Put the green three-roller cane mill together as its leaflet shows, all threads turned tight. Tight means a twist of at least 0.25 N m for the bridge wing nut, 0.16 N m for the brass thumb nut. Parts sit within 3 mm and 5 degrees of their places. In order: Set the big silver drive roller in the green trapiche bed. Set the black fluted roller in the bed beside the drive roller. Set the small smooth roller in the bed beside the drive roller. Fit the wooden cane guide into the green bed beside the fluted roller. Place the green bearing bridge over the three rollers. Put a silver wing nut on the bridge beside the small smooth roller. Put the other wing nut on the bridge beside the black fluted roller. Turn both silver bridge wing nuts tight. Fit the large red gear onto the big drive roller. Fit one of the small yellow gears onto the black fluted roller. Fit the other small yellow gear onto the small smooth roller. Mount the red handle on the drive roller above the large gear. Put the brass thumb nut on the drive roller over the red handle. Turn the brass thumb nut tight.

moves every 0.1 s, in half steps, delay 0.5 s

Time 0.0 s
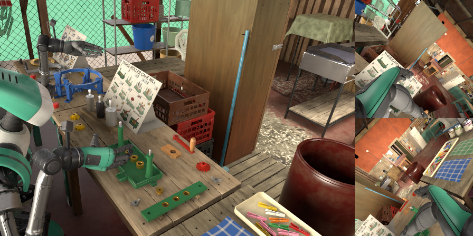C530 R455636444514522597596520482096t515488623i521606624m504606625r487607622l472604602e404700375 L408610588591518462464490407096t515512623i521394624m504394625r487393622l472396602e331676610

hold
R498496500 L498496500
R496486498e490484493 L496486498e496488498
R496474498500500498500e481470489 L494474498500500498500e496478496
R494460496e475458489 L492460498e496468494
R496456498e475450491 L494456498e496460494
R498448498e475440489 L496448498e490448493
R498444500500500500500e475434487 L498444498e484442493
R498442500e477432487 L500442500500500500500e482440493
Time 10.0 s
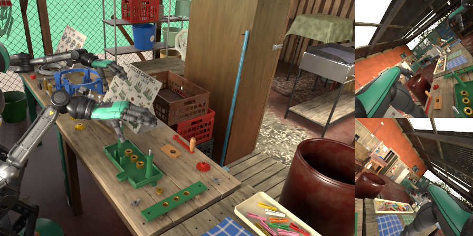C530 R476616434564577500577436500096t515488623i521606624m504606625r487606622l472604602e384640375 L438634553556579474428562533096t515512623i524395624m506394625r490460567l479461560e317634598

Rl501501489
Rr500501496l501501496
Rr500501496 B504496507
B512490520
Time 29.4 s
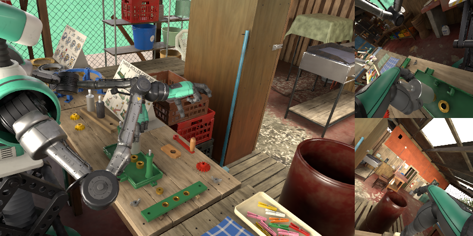C530 R521616483560577523571436529096t515488623i524605624m506606625r490540566l479539560e457640394 L465675511500600500488500599048t516484625i524421625m506422625r490457556l478459551e385638554

hold
hold
hold
L498488500
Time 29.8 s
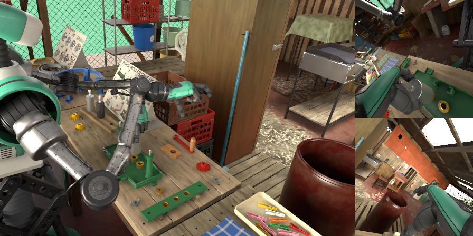C530 R521616483560577523571436529096t515488623i524605624m506606625r490540566l479539560e457640394 L465675511500600500488500599048t516484625i524421625m506422625r490457556l478459551e385638554

hold
hold
hold
L496500498502500502500
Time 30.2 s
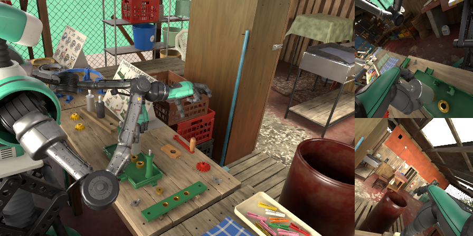C530 R521616483560577523571436529096t515488623i524605624m506606625r490540566l479539560e457640394 L465675511500600500488500599048t516484625i524421625m506422625r490457556l478459551e385638554

L496514498
L496522498502500502500
L498518498
L498514498
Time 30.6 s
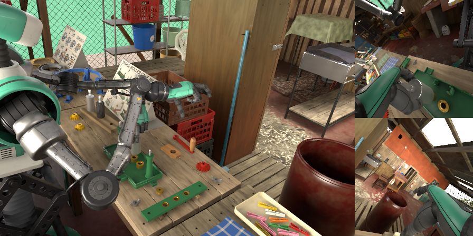C530 R521616483560577523571436529096t515488623i524605624m506606625r490540566l479539560e457640394 L465675511500600500488500599048t516484625i524421625m506422625r490457556l478459551e385638554

L498512500
L498502500
hold
hold
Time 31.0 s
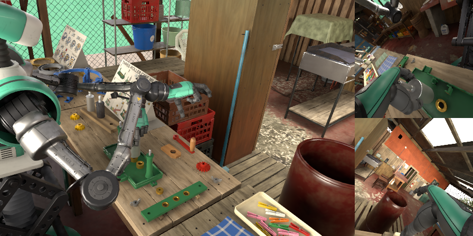C530 R521616483560577523571436529096t515488623i524605624m506606625r490540566l479539560e457640394 L465682511499600501488499599048t516484625i524421625m506422625r490457556l478459551e385639553

hold
L498502500t502464489i498519496m500519494
Lt500487498i499506499m500507498
Lt500501500i500499500m500499500
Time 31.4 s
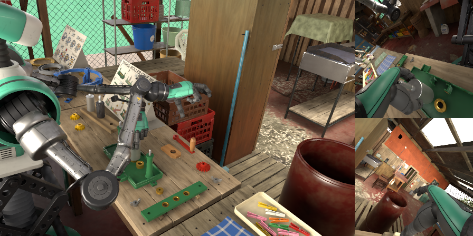C530 R521616483560577523571436529096t515488623i524605624m506606625r490540566l479539560e457640394 L465683511499600501488499599048t516484625i524421625m506422625r490457556l478459551e384640552

Lt500501500i500499500m500499500
Lt500501500i500498500m500498500
Lt500501500i500498500m500498500
Lt500505499i500494500m500495500r500501501l500501501
Lt500510499i500490500m500490500r500501502l500501504
Lt500507500i500493500m500492500r500502506l500501503
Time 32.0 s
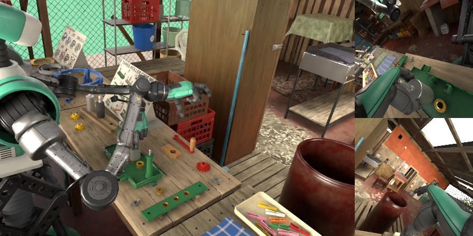C530 R521616483560577523571436529096t515488623i524605624m506606625r490540566l479539560e457640394 L465684511499600501488499599053t516487625i524419625m506420625r490457556l478459551e384640552

Lt499503500i500498500m500497500r500501504l501501506
L500496500i500502500m500502500r500502506l501501504
L500478500t500498500i500503500r500501505l501501504
L500454500t500499500
L500424500
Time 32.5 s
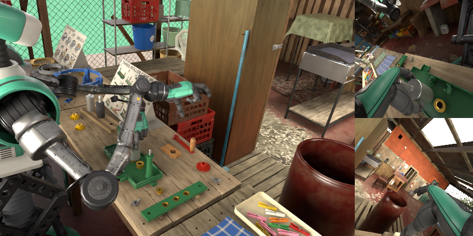C530 R521616483560577523571436529096t515488623i524605624m506606625r490540566l479539560e457640394 L465684511499600501488498599067t516493624i524411625m506413626r490458557l478460553e384641552

L500404500500498498500t500499500r500500501l500500501e507462518
L498390504500490492500i500501500m500501500r500500501
L493388514501480486500
L484396533500468472500
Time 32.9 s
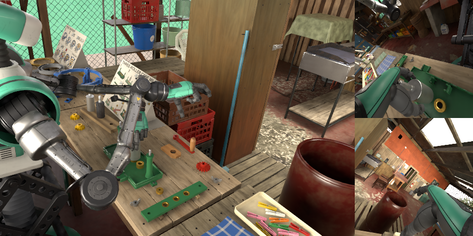C530 R521616483560577523571436529096t515488623i524605624m506606625r490540566l479539560e457640394 L465681511499600501488498599067t515494624i524412625m506413626r490460564l479461558e385639553

L475410552498456460500
L464438570495448454500
L457464585495446452500
L452490593495446456500
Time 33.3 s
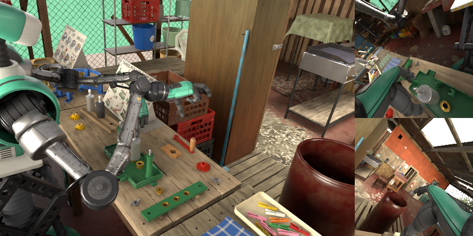C530 R521616483560577523571436529096t515488623i524605624m506606625r490540566l479539560e457640394 L465659512505600502481499598065t515493624i524413625m506413626r490460566l478461560e384633558

L448504597496444460500
L444516598494446466500
L442522596492448472500
L440526594491452481500
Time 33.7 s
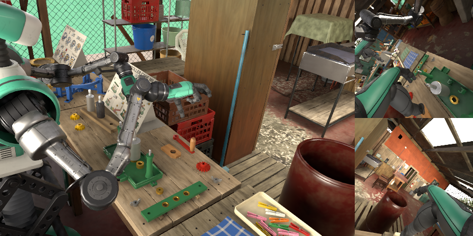C530 R521616483560577523571436529096t515488623i524605624m506606625r490540566l479539560e457640394 L461645524530595504454510588065t515493624i524414625m506414626r490460566l478461560e363638571

L439528592489452489500
L439528592488452495500
L439528590486452499500
L437530590484452505500
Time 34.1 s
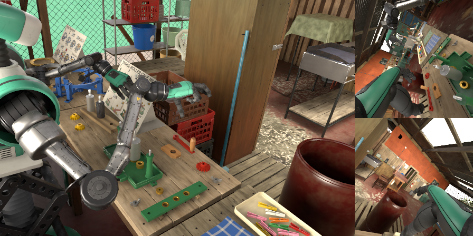C530 R521616483560577523571436529096t515488623i524605624m506606625r490540566l479539560e457640394 L452645544551585515430531564065t515493624i524414625m506414626r490460566l478461560e333643575

L435530588481452509500
L433530588477452515500
L433530588473450518500e466468500
L431530588469448522500e478470503
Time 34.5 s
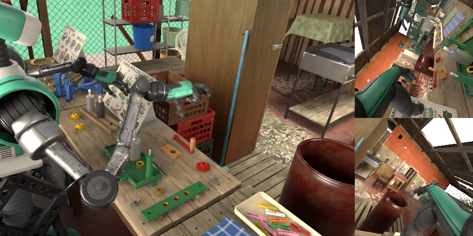C530 R521616483560577523571436529096t515488623i524605624m506606625r490540566l479539560e457640394 L440651564551582525416542534065t515493624i524414625m506414626r490460566l478461560e312640573

L429534588464446526500
L433536580460446528500
L440544570460448528500
L459554549469458522500
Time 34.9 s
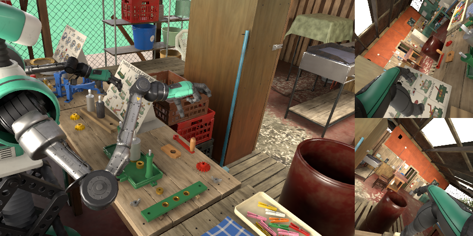C530 R521616483560577523571436529096t515488623i524605624m506606625r490540566l479539560e457640394 L426657582535590527407537498065t515493624i524414625m506414626r490460566l478461560e302635572

L477562525481470515500
L491556511490484509500
L498542502
L500524500
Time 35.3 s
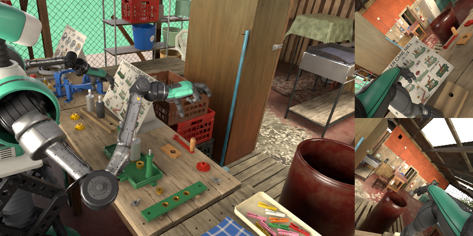C530 R521616483560577523571436529096t515488623i524605624m506606625r490540566l479539560e457640394 L412664599511599511411515457065t515493624i524414625m506414626r490460566l478461560e302632573

hold
hold
hold
hold
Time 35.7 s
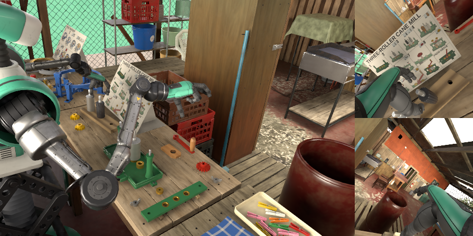C530 R521616483560577523571436529096t515488623i524605624m506606625r490540566l479539560e457640394 L408676603500600499420500441065t515493624i524414625m506414626r490460566l478461560e304636573

hold
hold
L500500500
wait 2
L498516498
L496530496
L496542494
L498542496
L498536496
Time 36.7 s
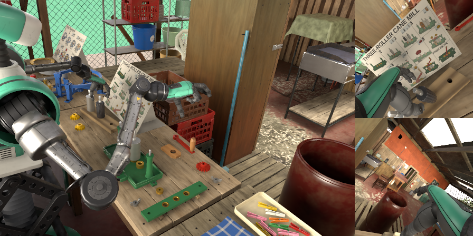C530 R521616483560577523571436529096t515488623i524605624m506606625r490540566l479539560e457640394 L408677603500600500420500441065t515493624i524414625m506414626r490460566l478461560e305637572

L498526498
L500512500
hold
L500500500
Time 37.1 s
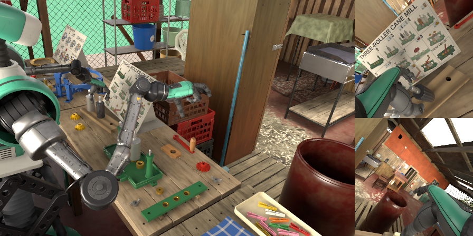C530 R521616483560577523571436529096t515488623i524605624m506606625r490540566l479539560e457640394 L407684603500600500420500441065t515493624i524414625m506414626r490460566l478461560e304639571

hold
hold
hold
Lt500494500i500505500m500505500
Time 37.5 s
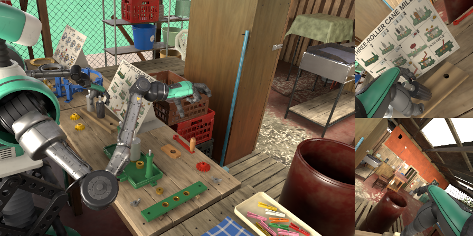C530 R521616483560577523571436529096t515488623i524605624m506606625r490540566l479539560e457640394 L407688602500600500420500441065t515493624i524414625m506414626r490460566l478461560e304640570

hold
Lt500494500i500505500m500505500
Lt500495500i500505500m500505500
Lt500496500i500505500m500505500
Lt500496500i500505500m500505500
Lt500496500i500505500m500506500
Lt500496500i500505500m500505500
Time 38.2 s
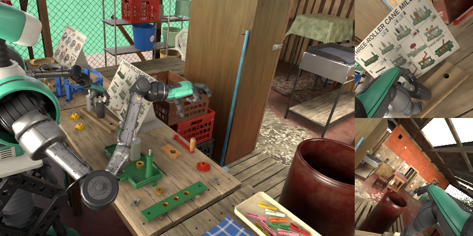C530 R521616483560577523571436529096t515488623i524605624m506606625r490540566l479539560e457640394 L407688602500600500420500441054t515487624i524419625m506419626r490460566l478461560e304640570

Li500501500m500502500
Lt500496500i500499500m500500499
hold
Lt500496500
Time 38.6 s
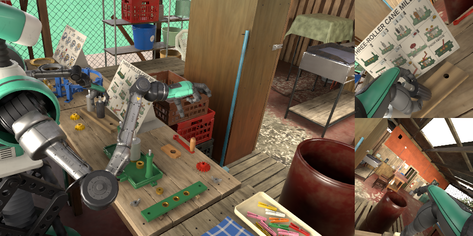C530 R521616483560577523571436529096t515488623i524605624m506606625r490540566l479539560e457640394 L407688602500600500420500441044t515483624i524424625m506424626r490460566l478461560e304640570

Lt500493499i499505499m500505499
Lt502476494i498515497m500514496r500500497l500500498
Lt504462485i498523494m500522492l501500497
Lt504458482i498524494m499523492r500500497
Lt504457481i498524493m499523491r500500497l501499497
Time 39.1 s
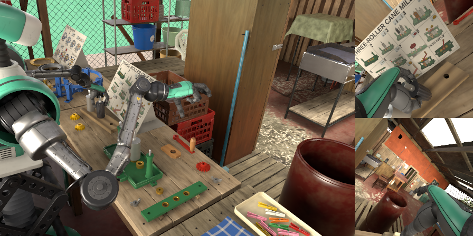C530 R521616483560577523571436529096t515488623i524605624m506606625r490540566l479539560e457640394 L407688602500600500420500441040t516479624i524423626m506424625r490460566l478461560e304640570

Lr500500497
L500488500l501500498
L500472500t505458481r500500497l500500498
L506452498
L515438489r500499497l500500498
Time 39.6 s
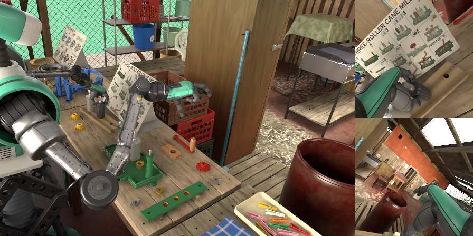C530 R521616483560577523571436529096t515488623i524605624m506606625r490540566l479539560e457640394 L407689602500600500420500441035t515477624i524426625m505427625r490460563l479461557e304640570

L532432474
L552440461500498500500l500499498
L565448452
L569458444r499499499
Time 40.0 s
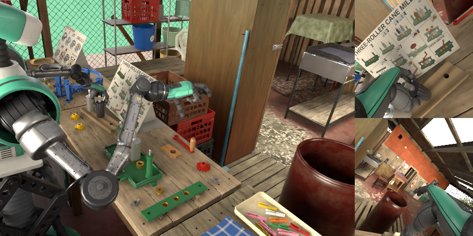C530 R521616483560577523571436529096t515488623i524605624m506606625r490540566l479539560e457640394 L407685602500600499420499441035t515477624i525426625m505427625r490460559l479460554e304639571

L570460440
L568462438
L568464436r500499499l500499499
L566466434
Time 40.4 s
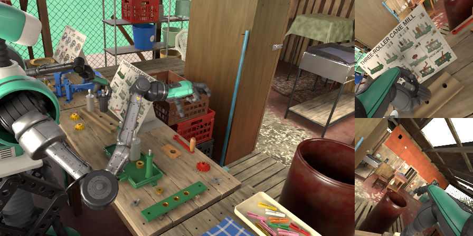C530 R521616483560577523571436529096t515488623i524605624m506606625r490540566l479539560e457640394 L418673594500600500420499440035t516477624i525426625m505427625r490459557l478459552e313643573

L566468432
L564470430
L562470426498500498500
L560472424
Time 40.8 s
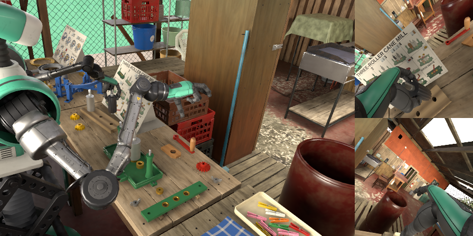C530 R521616483560577523571436529096t515488623i524605624m506606625r490540566l479539560e457640394 L431668583499600500420500440035t516477624i525426625m505427625r490458557l478459551e330648572

L557474422
L553476419
L549476417
L543478413
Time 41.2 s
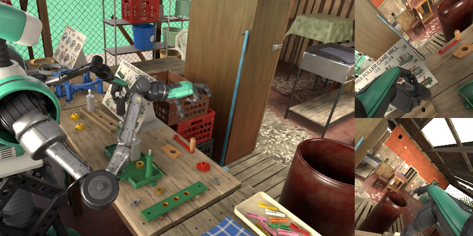C530 R521616483560577523571436529096t515488623i524605624m506606625r490540566l479539560e457640394 L445662566500600500420500440035t516477624i525426625m505427625r490458556l478458551e347650569

L537482412
L529486410e554490469
L519488417e543480483
L508490429e530476496
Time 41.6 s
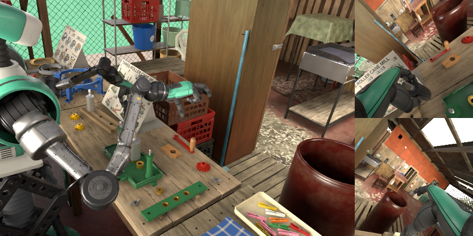C530 R521616483560577523571436529096t515488623i524605624m506606625r490540566l479539560e457640394 L455659551500600500420500440035t516477624i525426625m505427625r490458556l478458551e363650563

L501500452e516482503
L496510474e504490506
L497526490e492500506
L498542496e484510503
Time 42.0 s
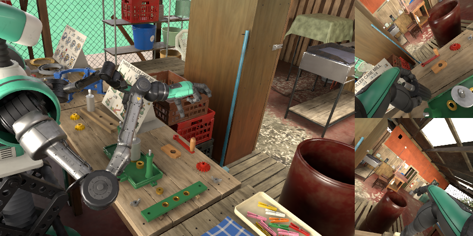C530 R521616483560577523571436529096t515488623i524605624m506606625r490540566l479539560e457640394 L460657533500600501420500440035t516477624i525426625m505427625r490458556l478458551e374648556

L498554498498500500500e480518499
L498558500e480522497
L498552500e482520497
L498538500e488514499
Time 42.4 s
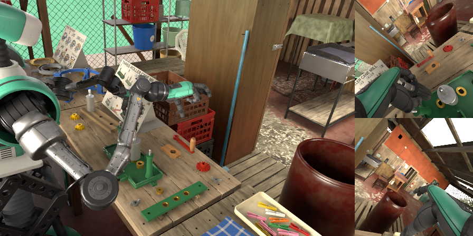C530 R521616483560577523571436529096t515488623i524605624m506606625r490540566l479539560e457640394 L460661526500600501420500440035t516477624i525426625m505427625r490458556l478458551e375646557

L498518498e492506498
L498502500e498502500
Le500498500
L498494500
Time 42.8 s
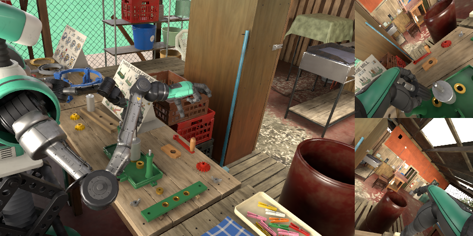C530 R521616483560577523571436529096t515488623i524605624m506606625r490540566l479539560e457640394 L460674526500600500420500440035t516477624i525426625m505427625r490458556l478458551e371650557

hold
hold
hold
L491496487500500498500
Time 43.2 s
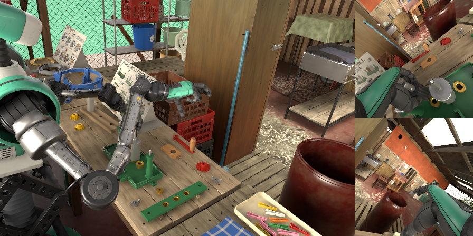C530 R521616483560577523571436529096t515488623i524605624m506606625r490540566l479539560e457640394 L460676526500600500420500440035t516477624i525426625m505427625r490458556l478458551e370651557

L482498475500500496500
L478504469500500496500
L480506475
L489514485500500498500
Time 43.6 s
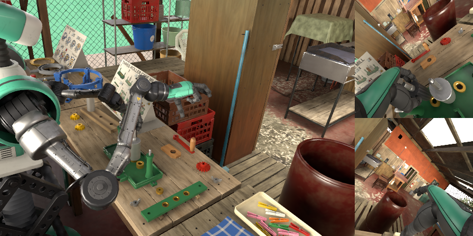C530 R521616483560577523571436529096t515488623i524605624m506606625r490540566l479539560e457640394 L460676526500600500420500440035t516477624i525426625m505427625r490458556l478458551e370651557

L496518494
L500520498
L500518498t504457480i496524493m501522492r500499500
hold
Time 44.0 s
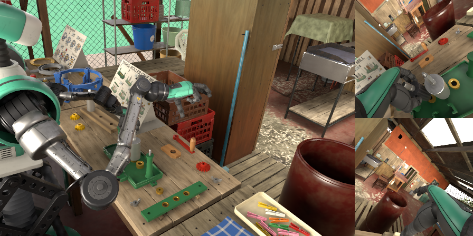C530 R521616483560577523571436529096t515488623i524605624m506606625r490540566l479539560e457640394 L457678521502600499420501440035t516477624i525426625m505427625r490458556l478458551e368654556

L498498498
hold
hold
L498504498t502477493i498513497m499512496
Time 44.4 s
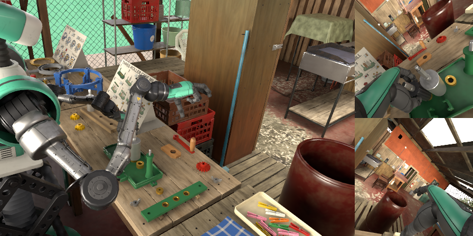C530 R521616483560577523571436529096t515488623i524605624m506606625r490540566l479539560e457640394 L456683521503600499420502440035t516477624i525426625m506427625r490458556l478458551e366656555

Lt500501500i500501500m500501500
L498502498i500499500m500499500
Lt500501500i500498500m501499500
Lt500501500i500498500m500498500
Lt500502500i500498500m500498500
Lt500510500i499492500m500493500r500502503l500501503
